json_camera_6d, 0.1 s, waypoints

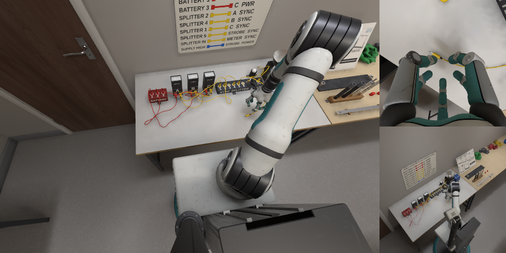R 396 -131 957, -5 44 90, 100 3 4, 49, tips 0 -32 146, 31 -10 147, 19 27 147, -19 27 147, -31 -10 147. Base. Camera 1659, 0 -44 -90
{"arm": {"position": [0.396, -0.131, 0.957], "rotation": [0.007, -0.898, 0.440, 0.999, 0.030, 0.045], "gripper": 0.049, "thumb": [0.000, -0.032, 0.146], "index": [0.031, -0.010, 0.147], "middle": [0.019, 0.027, 0.147], "ring": [-0.019, 0.027, 0.147], "little": [-0.031, -0.010, 0.147]}, "base": [0.000, 0.000, 0.000]}

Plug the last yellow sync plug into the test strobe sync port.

{"arm": {"position": [0.388, -0.112, 0.978], "rotation": [-0.205, -0.880, 0.428, 0.977, -0.159, 0.140], "gripper": 0.033, "thumb": [0.000, -0.025, 0.146], "index": [0.024, -0.008, 0.147], "middle": [0.015, 0.021, 0.147], "ring": [-0.015, 0.021, 0.147], "little": [-0.025, -0.008, 0.147]}, "base": [0.000, 0.001, 0.000]}
